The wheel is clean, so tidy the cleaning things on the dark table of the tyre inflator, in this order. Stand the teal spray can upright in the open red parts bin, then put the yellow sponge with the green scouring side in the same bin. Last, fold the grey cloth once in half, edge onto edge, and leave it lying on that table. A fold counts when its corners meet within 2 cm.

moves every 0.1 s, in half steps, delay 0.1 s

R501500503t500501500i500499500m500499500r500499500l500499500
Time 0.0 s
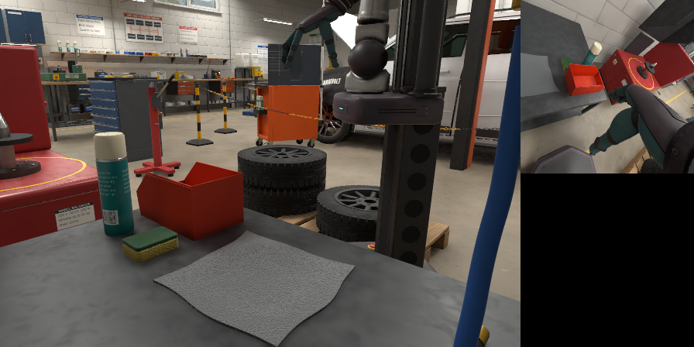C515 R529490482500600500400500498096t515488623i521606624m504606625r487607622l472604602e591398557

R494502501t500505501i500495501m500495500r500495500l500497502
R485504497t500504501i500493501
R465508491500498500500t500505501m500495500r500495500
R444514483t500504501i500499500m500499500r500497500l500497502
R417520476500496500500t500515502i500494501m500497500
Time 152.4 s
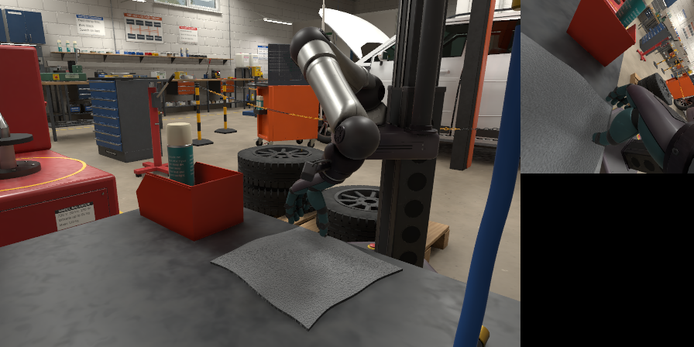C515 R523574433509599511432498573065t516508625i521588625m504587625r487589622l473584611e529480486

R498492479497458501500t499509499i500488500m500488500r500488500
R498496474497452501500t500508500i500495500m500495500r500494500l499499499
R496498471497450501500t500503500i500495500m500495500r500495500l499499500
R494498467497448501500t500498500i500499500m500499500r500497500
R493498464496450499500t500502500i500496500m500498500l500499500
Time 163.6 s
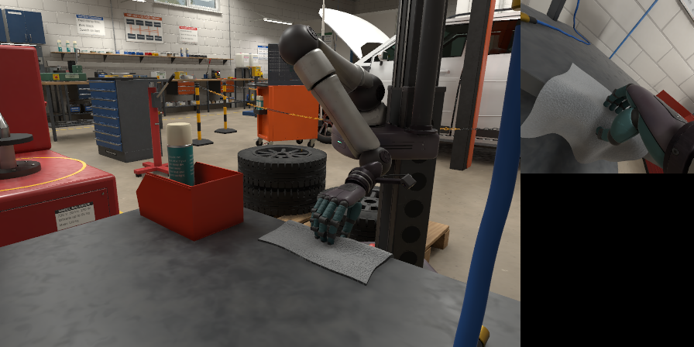C515 R538584432467588467439453436043t515518624i521576626m504576625r487576622l472578609e523482491

R503510502475500522500
R503510502478498518500
R500510500481498516500
R500508500485500514500i500500499
R501504503489500509500
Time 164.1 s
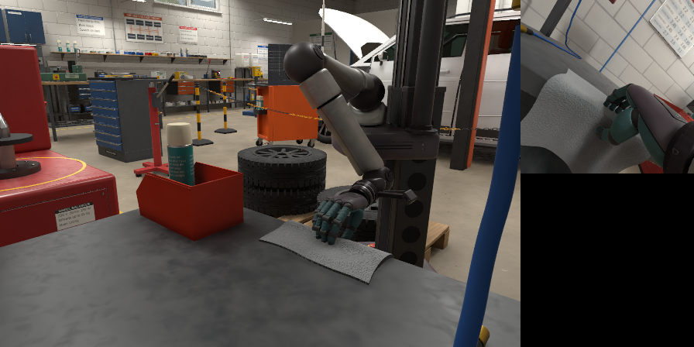C515 R538586432456577454447436444044t515517624i521576626m504576625r487576622l472578609e526492484

R501502503493500507500i500499499
hold
R500500500
Rt500501501i500500501
hold
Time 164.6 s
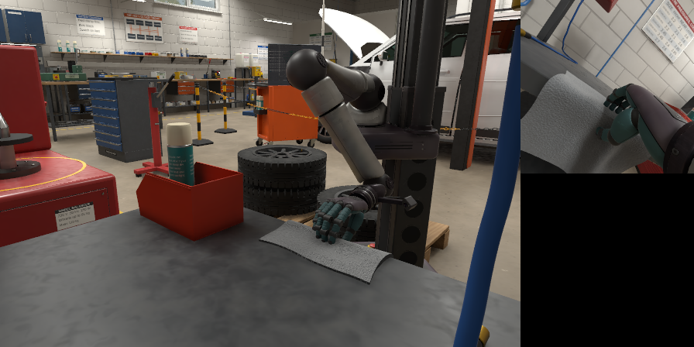C515 R538586432453573451449432447044t515517624i521576625m504576625r487576622l472578609e527494483

hold
hold
hold
hold
hold
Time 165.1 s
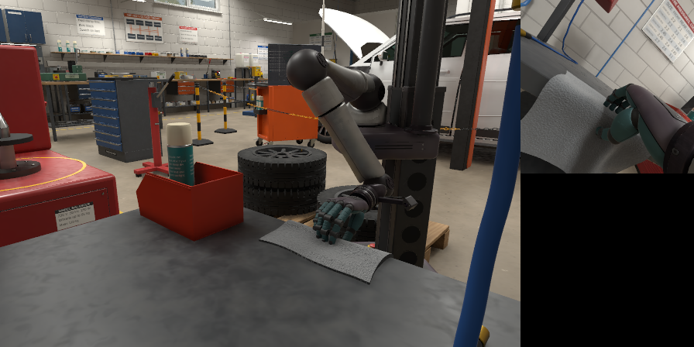C515 R538586432453574451449432447043t515518625i521576626m504576625r487576622l472578609e527494483

hold
hold
R500502500502500497500
R500502500506500495500t501501500
R501502503508500491500t501501499
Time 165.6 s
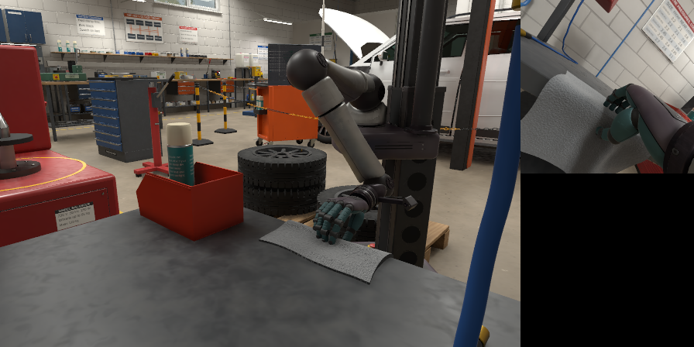C515 R538586432454574451449433446043t515518625i521576626m504576625r487576622l472578609e526493483

R501502503508500491500
Ri500499499
Rt499495500i500503499m500504500r500505500l500505500
Rt499494500i500504499m500504500
Rm500504500
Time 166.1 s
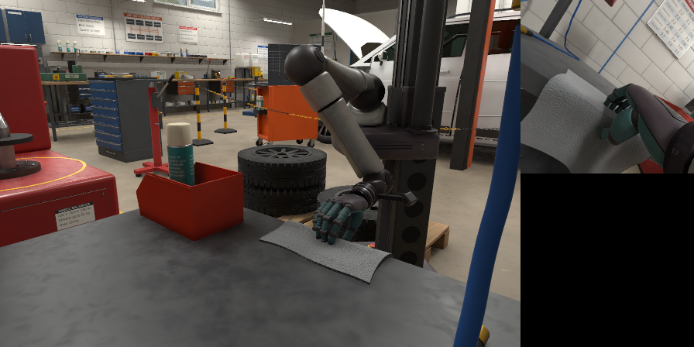C515 R538586432457578454446437444045t516518624i521578625m504578625r487577622l472579609e526491485

Ri499502500
hold
R498498499i500500501
R496498495
R493498493m500499500
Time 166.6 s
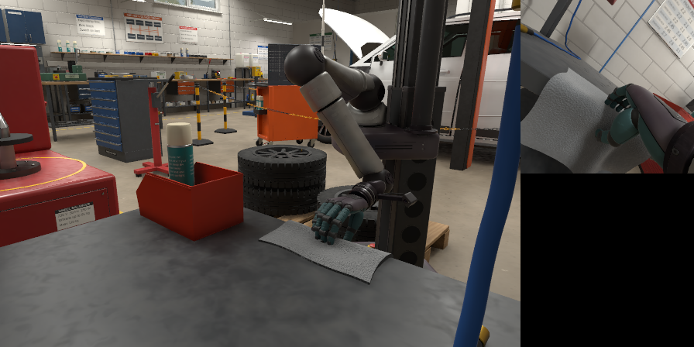C515 R538587432457578455446438444054t515513624i521581625m504582625r487581622l472583609e525491485

R491500492i500499500
hold
Rm500499500
R498500499
Rt500501501
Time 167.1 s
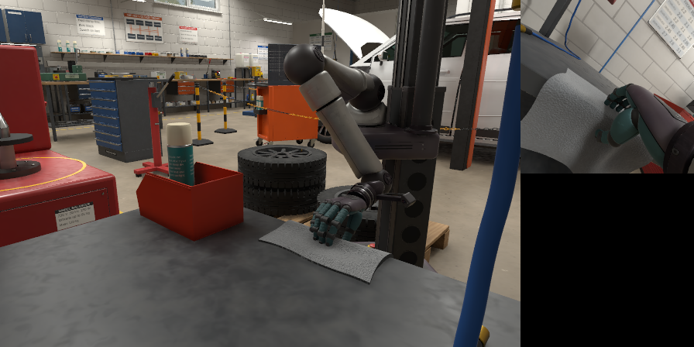C515 R537587431457578455446438444053t515512624i521580625m504581625r487581622l472583609e525491485

hold
hold
Rt501502500
hold
Rt501503500
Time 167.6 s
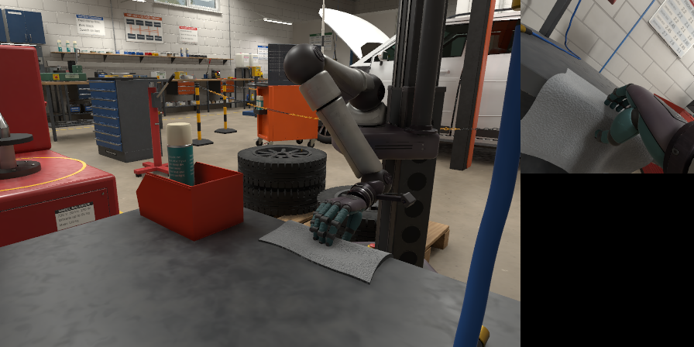C515 R537587431457578455446438443054t515512625i521580625m504581625r487581622l472583609e525491485

hold
Ri501500500
hold
hold
Rt501504500
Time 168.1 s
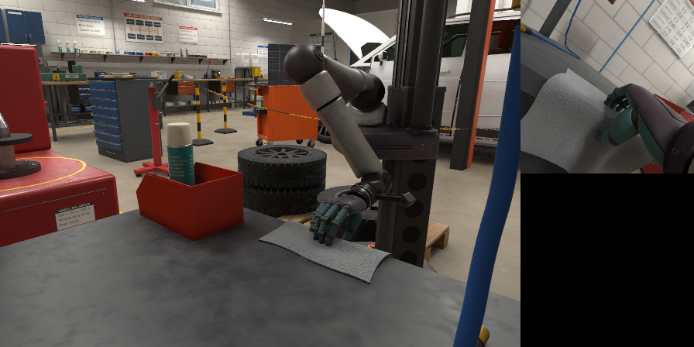C515 R537587431457578455446438443054t515512625i521581625m504581625r487581622l472583609e525491485

Ri500499500
R500500500498502503500
R502500501493502507500t501504499m500499501
R503500502486502513500
R503498502483500517500i499499500
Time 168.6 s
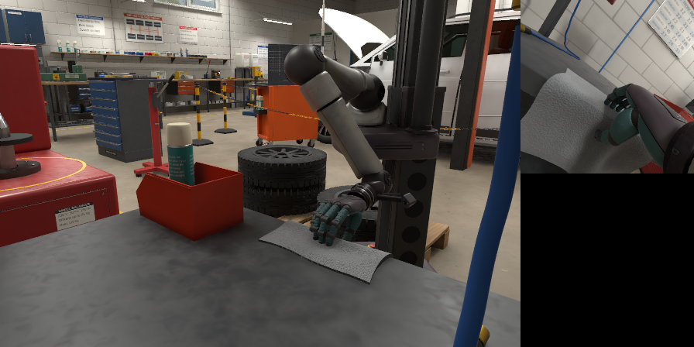C515 R537587431455577454447436445053t515512624i522580625m504581626r487581622l472583609e526493484

R503498502483500517500t500503500m500499500r500493500l500494500
R503498502t500508500i500496500m500497499l500493500
R502502504t500514499i500494499m500496498
R502504504t501517498i500493499m500496498
R501506503t501516498i500494499m500496499r500498500l500499500
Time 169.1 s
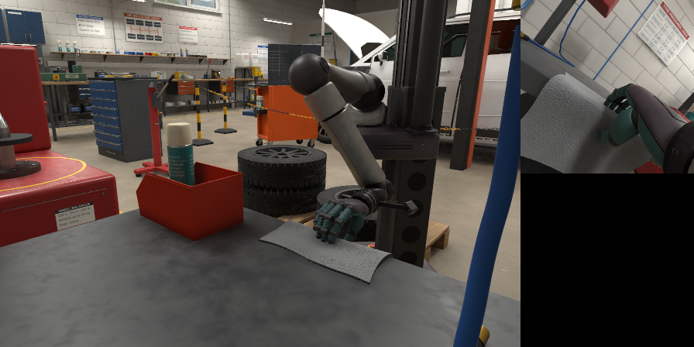C515 R538587432450569448452428450046t515515624i521575625m504577624r487575622l472576609e528498481

Rt501515498i500495500m500497500r500497500l500498500
Ri500494500m500497501l500497500
Rt501513498m500496500r500498500
Ri500493499r500498500
R497504498r500497500l501498500
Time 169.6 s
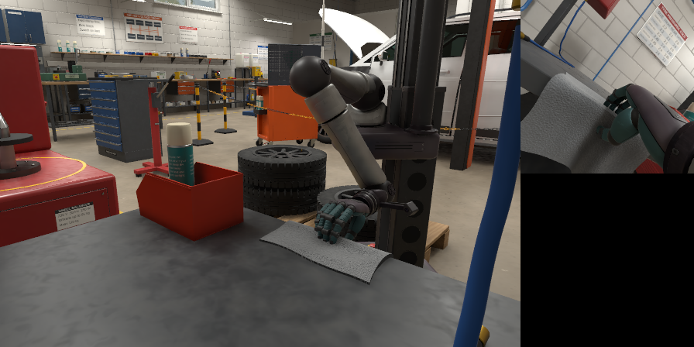C515 R539587432449569448453427450040t515520623i521575625m504575625r487572622l472573609e528498481

Rt501506500i500496500m500498500
Ri500497500
Ri500496500m500498500
hold
Rt500505500i500497500l500499500
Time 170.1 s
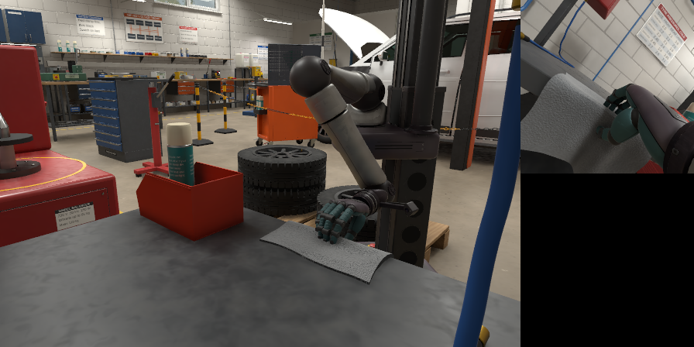C515 R539586432449568448453427450040t515519624i521574625m504574625r487571622l473571609e528498481

Rt500504500i500498500r500497499
hold
Rt501504500
Ri500499500m500499500
Rt501504500
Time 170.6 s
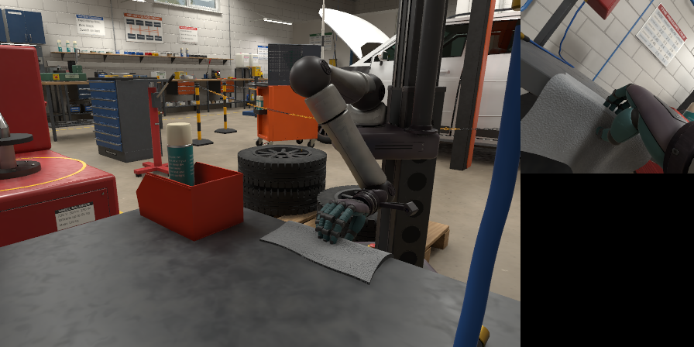C515 R539586432449568448453427451042t515517624i521574626m504574625r487571622l473571609e528498480

Rt500504500
Rt500504500
hold
hold
hold
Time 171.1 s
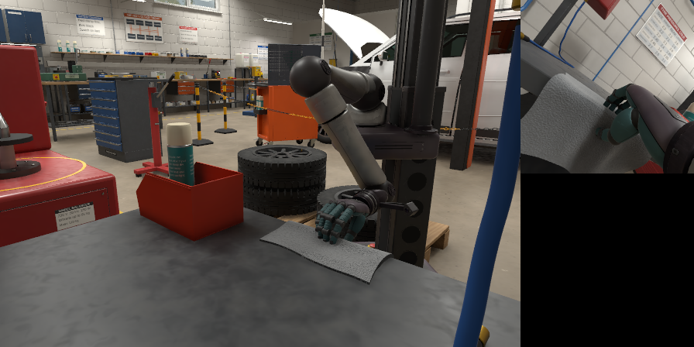C515 R539586432449568448453427451043t515516625i521575626m504574625r487571622l473571609e528498480

hold
hold
Rt500504500
hold
hold
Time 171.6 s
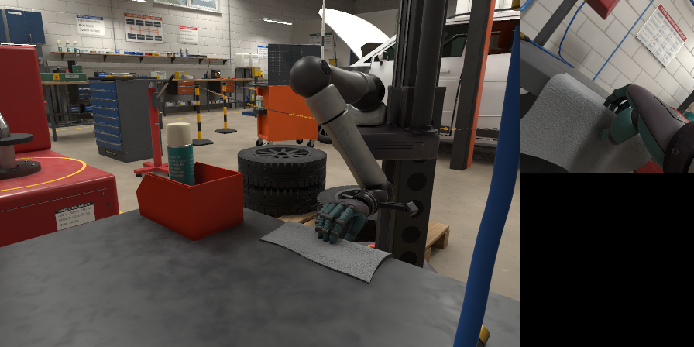C515 R539586432449568448453427451044t515516625i521575626m504574625r487571622l473571609e528498480

hold
hold
hold
R497504501
R499502502t501509499i500497499m500498500
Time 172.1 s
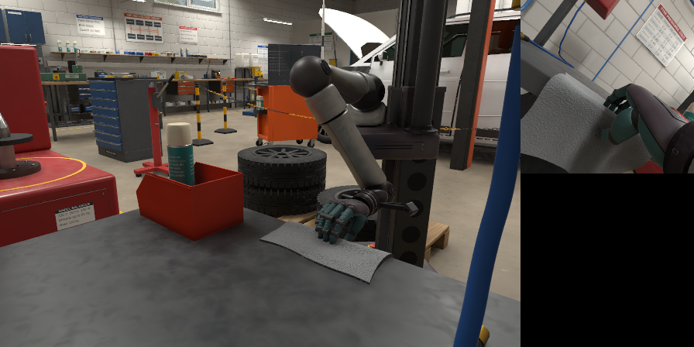C515 R539586432449568448453427451044t514516625i521575626m504574625r487571622l473571609e528498480

R501500503t501514498i500494499m500497500
Rt502519496i500491498m500495499
R501498503
R499498502t501516497i500492499m500495499r500498500l500499500
R499498502t501511499i500494500m500497500
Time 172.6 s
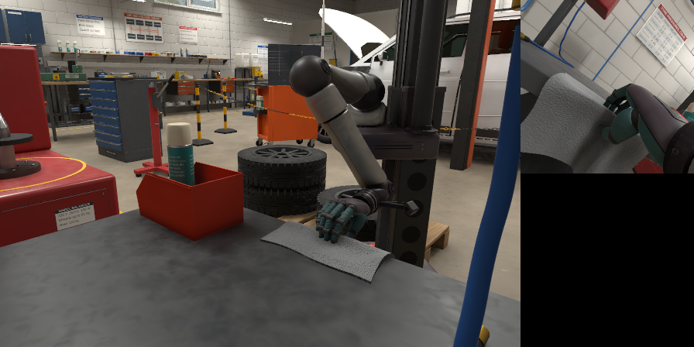C515 R539586433449569448453427450032t515524623i521571625m504572624r487569621l473571609e528498481

R500498500t500504500i500498500m500499500r500498500l500498500
R500498500i500497500m500499500r500498500l500498500
R500498500t500505499i499496499m500498500r500497500l500497500
R501496503t501507499m500497500l500498500
R501496503t501509499i500495499
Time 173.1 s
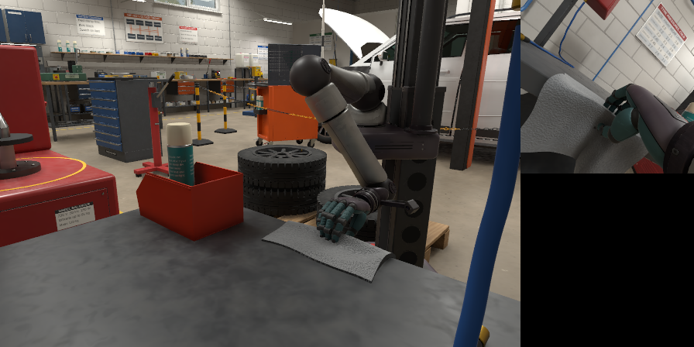C515 R539586433449569448453427450029t515525624i521569625m504569625r487566622l473568609e528497481

R502496504t501509498
R501494503t501510498i500495500m500497500r500499500l500499500
R501494503t501510497i500495499r500498500l500498500
R501494503t501510498i500494499m500497500
R501494503t500510498i500494499m500497499r500498500l500498500
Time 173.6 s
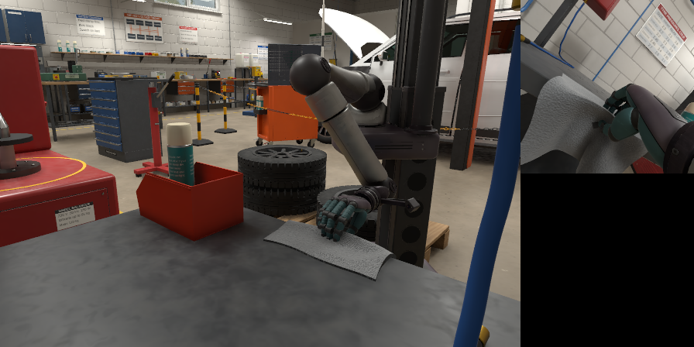C515 R540585434450569448453427450018t516532622i521564624m504565625r487564622l472566609e528497481

R502494501r500498500l500498500
Rm500497500r500497500l500497500
Rt501506499i500497499
Rt501508498i500496499m500497500r500498500l500498500
Ri500496499r500498500l500498500
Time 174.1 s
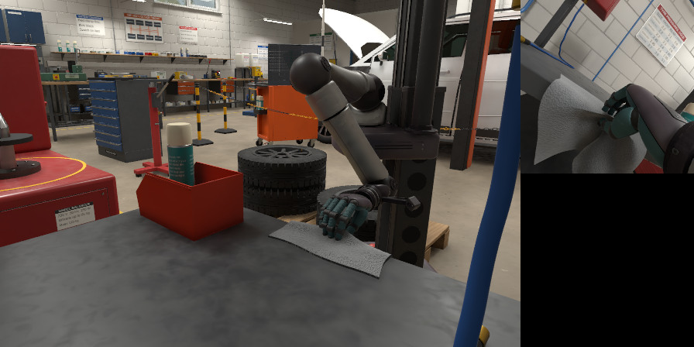C515 R541584434449569448453427450009t515537622i521560624m504561624r487560622l472562609e529496481

Rm500498499
Rt501508498i499496500r500498500l500498500
Rt500504499i500498500m500499500
Rt500499501i500500501m500501501
R496502499t500500501m500500501r500499500l500499500
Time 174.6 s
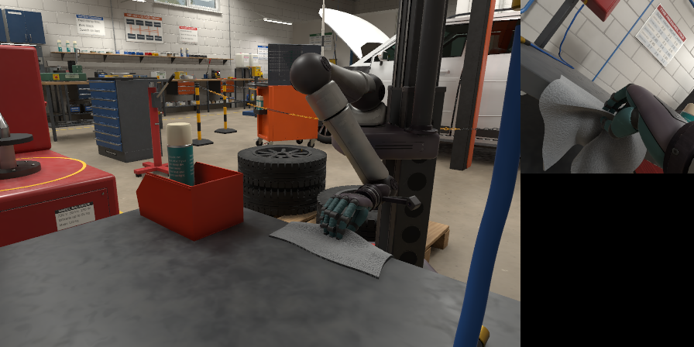C515 R541584434449569448453427450005t515539622i521558624m504559624r487558622l472560609e529496481

Rt501503500i500498500r500499500l500499500
Rt500505499i500497499m500498500r500498500l500498500
Rt500506498i500496498m500498499
Rt501507498i499495498m500497499
Rt501508497
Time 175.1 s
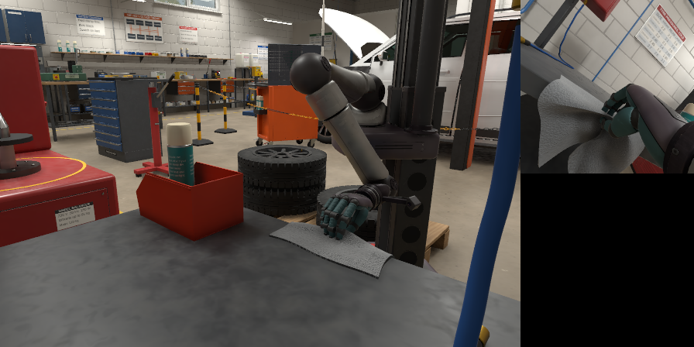C515 R541584434449569448453427450006t515538623i521558624m504559624r487556622l472557609e529496481

Rt501508498
Rt500502500i500499500m500499500
Rt500501500
Rt500502500r500499500l500499500
Rt500504499i500498500
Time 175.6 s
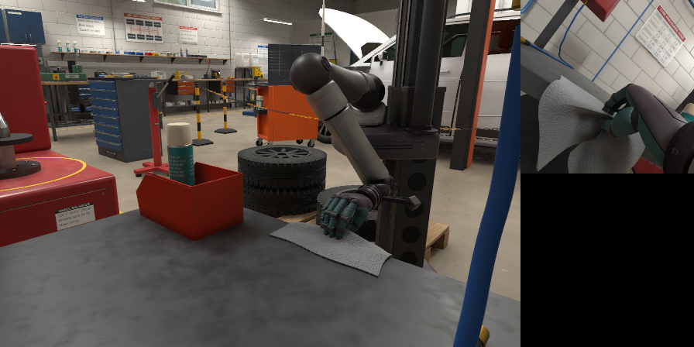C515 R541584434449568448453427450006t515538623i520558624m504559625r487556622l472557609e529496481

Rt500505499i500497500m500498500
Rt501506498i500496499
Rt501508498m500497499r500499500
Rt501509497i500495498r500499500
hold
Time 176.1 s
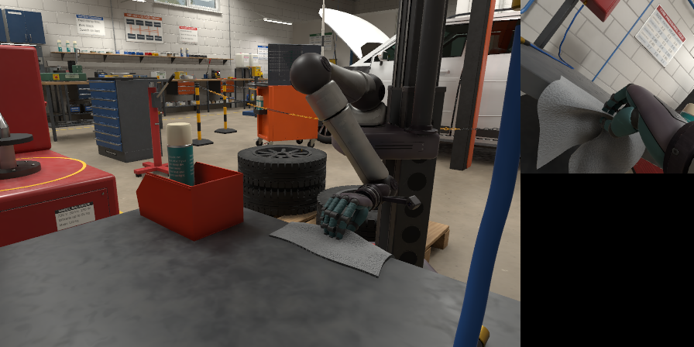C515 R541584434449568448453427451005t515538623i521557625m504558625r487555622l472556609e529496481

Rt500503500i500498500m500499500
hold
Rl500499500
Rt500505498i500497499m500497499r500498500
Rt500504499l500498500
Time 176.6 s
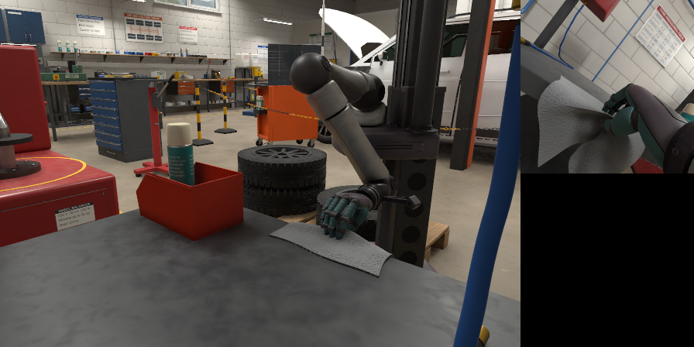C515 R541583435449568448453427451005t515538624i521557625m504558625r487555622l472556609e529496481

Rt500505499
Ri500497499
Rt500505499
hold
hold
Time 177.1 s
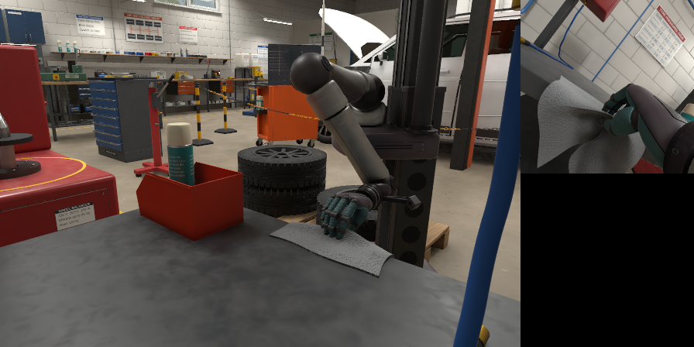C515 R541583435449568448453427450004t515538624i521557625m504557625r487554622l472554609e529496481

hold
hold
hold
hold
hold
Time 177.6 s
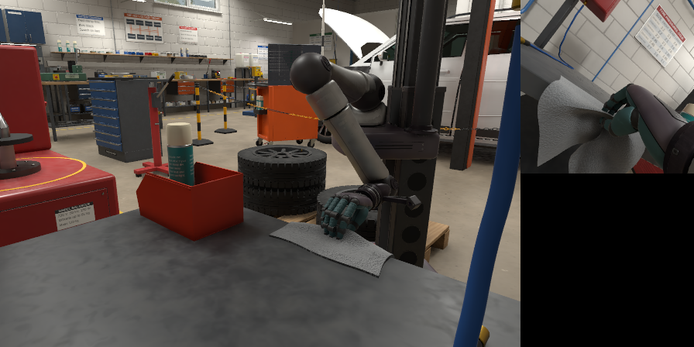C515 R541583434449568448453427450004t515538624i521557625m504557625r487554622l472554609e529496481

hold
hold
hold
R496502499
R497502501
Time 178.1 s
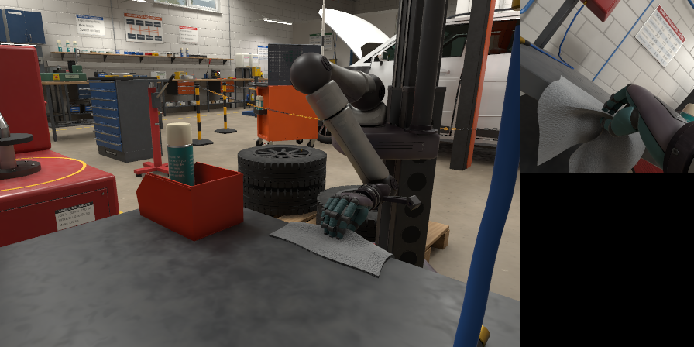C515 R541583435449568448453427450004t515538624i521557625m504557625r487554622l472554609e529496481

R499500502
R499498502
R501496503t501507498i500496499
R502494504t501508497m500498499r500498499
R502494504502502497500t501509497i500496499m500498499
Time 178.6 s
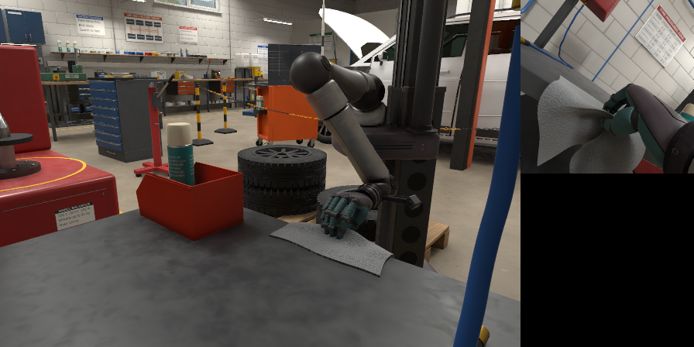C515 R541583435449569448453427450002t515539623i521556625m504556624r487553622l472554609e529496481

R502494504507500493500t501509497i499495498m500498500
R504492505514500487500t501510497i499494498
R504490505520500482500i499493498
R504486505525500474500t501512496m500497499l501499500
R505486506530500470500t501514495i500491497r501498500
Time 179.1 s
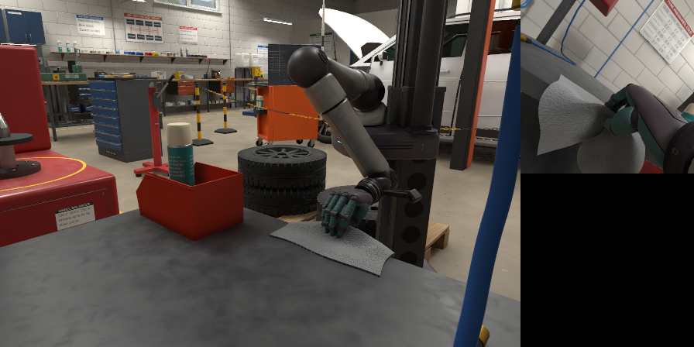C515 R542582436454576454447435445000t515540623i521556625m504555625r487552622l472554609e526489485

R505484506533500467500t502515494m501496499l500498500
R507484507536500466500t502516493i500490496
R507484507536500466500t502518493m501495498l500499500
R505486506536500466500t502519492i499489496m500495498e481434567
R505486506534500465500e487440564
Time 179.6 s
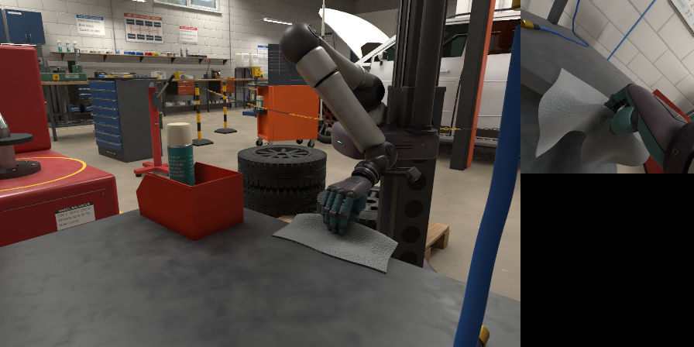C515 R543580437473593474435462434000t516540624i522555625m505554625r488552622l472552609e522474497

R505488506534500465500e491444559
R507488505534498465500r500498500
R508488506534498465500i499489496
R508488506534500465500
R507490507536500466500l500499500
